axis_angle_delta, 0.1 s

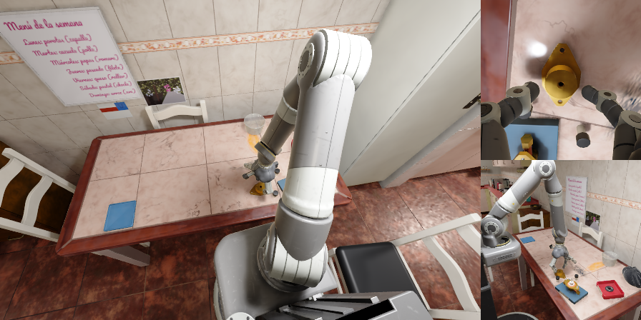R 421 -84 58, 0 0 -100, 99 12 0, 58, tips 0 -42 176, 30 125 157, 0 39 178, -30 124 157. Base. Camera 10 137 902, 56 -15 -82, -27 -96 0

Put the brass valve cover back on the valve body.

position: 0.0 0.0 -0.6; gripper: 5.8; thumb: 0.0 0.0 0.0; index: 0.0 0.0 0.1; middle: 0.0 0.0 0.0; ring: 0.0 -0.1 0.1
